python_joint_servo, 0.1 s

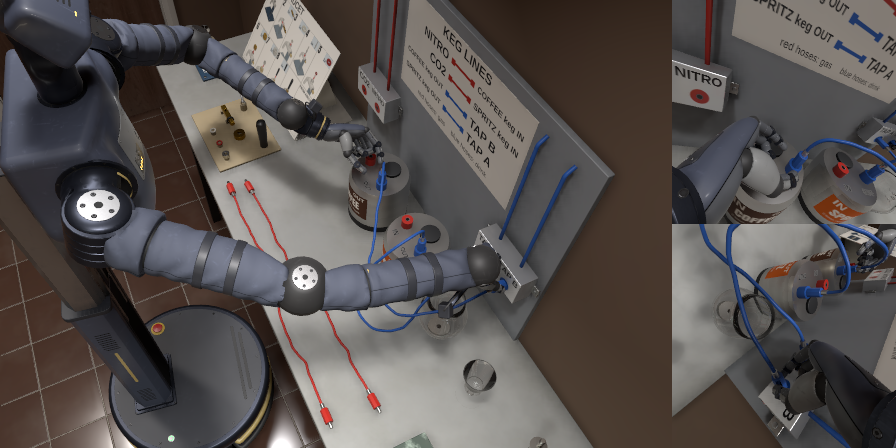R joints 75 31 -75 31 102 -58 -129, 758 -354 1102, 66 -22 -72, -16 89 -42, 2, tips 17 37 123, 16 63 126, 6 45 63, -10 43 56, -22 42 51. L joints 47 38 -74 95 -1 -28 134, 614 45 1083, 29 -81 -50, -94 -33 -1, 21, tips 15 -22 124, 15 -72 125, 7 -43 74, -10 -41 65, -21 -39 60. Torso joints 909. Base. Camera 277 -844 2180, 15 55 -82, 96 -27 0
right.servo_j([1.304, 0.533, -1.303, 0.543, 1.780, -1.012, -2.251])
right.gripper.move(0.002)
right.move_thumb(0.017, 0.037, 0.123)
right.move_index(0.016, 0.063, 0.126)
right.move_middle(0.006, 0.045, 0.063)
right.move_ring(-0.010, 0.043, 0.056)
right.move_little(-0.022, 0.042, 0.051)
left.servo_j([0.815, 0.668, -1.294, 1.654, -0.017, -0.486, 2.346])
left.gripper.move(0.021)
left.move_thumb(0.015, -0.022, 0.124)
left.move_index(0.015, -0.072, 0.125)
left.move_middle(0.007, -0.043, 0.074)
left.move_ring(-0.010, -0.041, 0.065)
left.move_little(-0.021, -0.039, 0.060)
torso.move(0.909)
base.move(0.000, 0.000, 0.000)

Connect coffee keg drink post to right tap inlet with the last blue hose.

right.servo_j([1.310, 0.503, -1.295, 0.492, 1.784, -1.002, -2.276])
right.gripper.move(0.000)
right.move_thumb(0.020, 0.068, 0.107)
right.move_index(0.022, 0.028, 0.107)
right.move_little(-0.021, 0.041, 0.051)
left.servo_j([0.842, 0.685, -1.305, 1.631, 0.022, -0.453, 2.332])
left.move_thumb(0.016, -0.022, 0.124)
left.move_ring(-0.010, -0.040, 0.065)
left.move_little(-0.021, -0.039, 0.059)
base.move(0.000, 0.000, 0.001)
